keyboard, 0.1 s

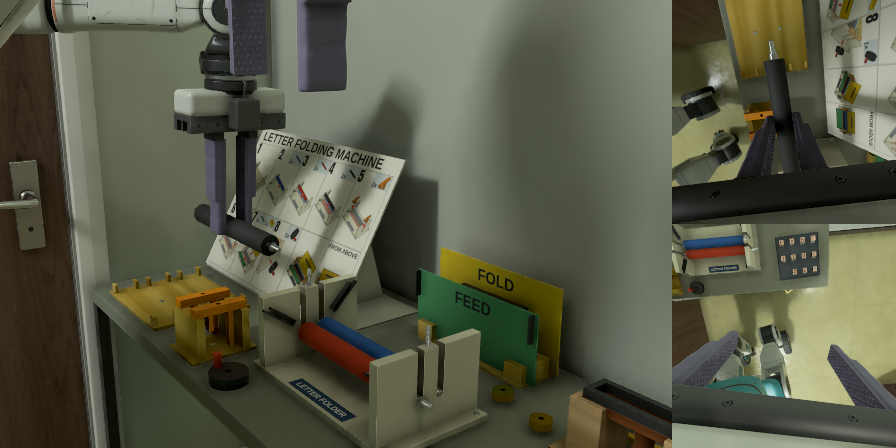R -34 24 455, 0 100 0, 38 0 -92, 128. L -133 245 897, -4 100 -1, 81 3 58, 25. Base. Camera 1140, 0 27 96, 100 0 0

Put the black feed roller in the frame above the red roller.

L> d15 s18 i1 l1 x10
